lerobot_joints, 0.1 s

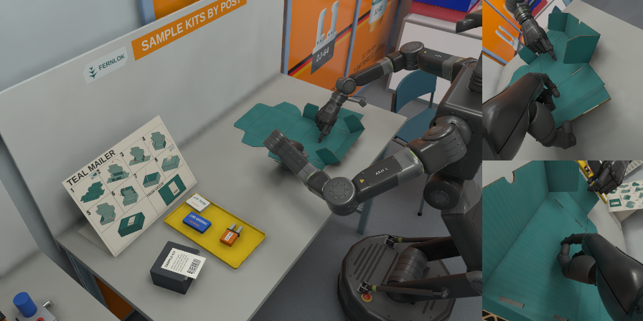R joints 79 33 -100 85 105 -37 -50, 494 -50 12, 15 3 -99, 5 100 4, 0, tips 33 78 94, 29 107 123, 5 40 64, -10 38 59, -22 37 55. L joints 53 47 -50 79 102 -79 -70, 480 241 53, 1 -9 -100, -2 100 -9, 30, tips 17 -16 107, 16 -78 108, 6 -44 74, -10 -40 66, -21 -39 60. Torso joints 327. Base. Camera -63 1311 1125, 45 -60 -66, -81 -58 -2
{"right_j1.pos": 78.8, "right_j2.pos": 33.3, "right_j3.pos": -99.9, "right_j4.pos": 85.3, "right_j5.pos": 104.7, "right_j6.pos": -37.2, "right_j7.pos": -49.8, "right_grip.pos": 0, "right_thumb_x.pos": 32.9, "right_thumb_y.pos": 77.8, "right_thumb_z.pos": 94.3, "right_index_x.pos": 28.8, "right_index_y.pos": 107.0, "right_index_z.pos": 122.8, "right_middle_x.pos": 5.4, "right_middle_y.pos": 40.5, "right_middle_z.pos": 64.0, "right_ring_x.pos": -9.7, "right_ring_y.pos": 37.5, "right_ring_z.pos": 58.6, "right_little_x.pos": -21.8, "right_little_y.pos": 37.1, "right_little_z.pos": 54.6, "left_j1.pos": 52.7, "left_j2.pos": 47.3, "left_j3.pos": -49.6, "left_j4.pos": 78.9, "left_j5.pos": 102.5, "left_j6.pos": -78.5, "left_j7.pos": -70.0, "left_grip.pos": 31, "left_thumb_x.pos": 17.0, "left_thumb_y.pos": -16.0, "left_thumb_z.pos": 106.7, "left_index_x.pos": 15.9, "left_index_y.pos": -78.1, "left_index_z.pos": 107.9, "left_middle_x.pos": 5.9, "left_middle_y.pos": -43.7, "left_middle_z.pos": 74.0, "left_ring_x.pos": -9.8, "left_ring_y.pos": -40.1, "left_ring_z.pos": 66.0, "left_little_x.pos": -21.4, "left_little_y.pos": -39.4, "left_little_z.pos": 59.8, "t1.pos": 327.4, "forward.pos": 0.0, "left.pos": 0.0, "turn_left.pos": 0.0}

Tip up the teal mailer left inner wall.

{"right_j1.pos": 79.7, "right_j2.pos": 30.8, "right_j3.pos": -103.6, "right_j4.pos": 84.5, "right_j5.pos": 100.7, "right_j6.pos": -38.5, "right_j7.pos": -46.4, "right_grip.pos": 0, "right_thumb_x.pos": 32.9, "right_thumb_y.pos": 77.7, "right_thumb_z.pos": 94.2, "right_index_x.pos": 34.4, "right_index_y.pos": 91.9, "right_index_z.pos": 125.8, "right_middle_x.pos": 5.5, "right_middle_y.pos": 40.0, "right_middle_z.pos": 64.3, "right_ring_x.pos": -9.7, "right_ring_y.pos": 37.5, "right_ring_z.pos": 59.2, "right_little_x.pos": -21.1, "right_little_y.pos": 36.9, "right_little_z.pos": 55.0, "left_j1.pos": 53.3, "left_j2.pos": 45.9, "left_j3.pos": -49.9, "left_j4.pos": 80.6, "left_j5.pos": 102.2, "left_j6.pos": -78.1, "left_j7.pos": -67.1, "left_grip.pos": 24, "left_thumb_x.pos": 15.8, "left_thumb_y.pos": -21.7, "left_thumb_z.pos": 103.7, "left_index_x.pos": 15.9, "left_index_y.pos": -78.2, "left_index_z.pos": 107.9, "left_middle_x.pos": 5.9, "left_middle_y.pos": -43.7, "left_middle_z.pos": 74.1, "left_ring_x.pos": -9.8, "left_ring_y.pos": -40.1, "left_ring_z.pos": 66.1, "left_little_x.pos": -21.2, "left_little_y.pos": -39.4, "left_little_z.pos": 59.9, "t1.pos": 326.3, "forward.pos": 0.0, "left.pos": -0.2, "turn_left.pos": -0.1}
